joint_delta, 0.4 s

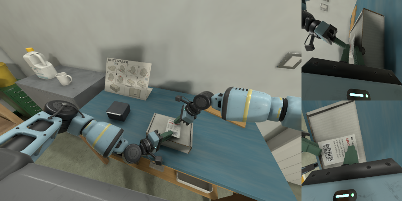R joints 112 26 -114 88 109 -46 -30, 529 -55 90, 6 42 -90, 99 -14 0, 0. L joints 90 31 -120 119 139 53 -156, 437 -22 93, 68 -71 -17, -12 12 -98, 14. Torso joints 474. Base. Camera 148 17 563, 74 15 -66, 20 -98 0

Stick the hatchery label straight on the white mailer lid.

R497498497497498500500501 L523601476579460481504500 B500500500
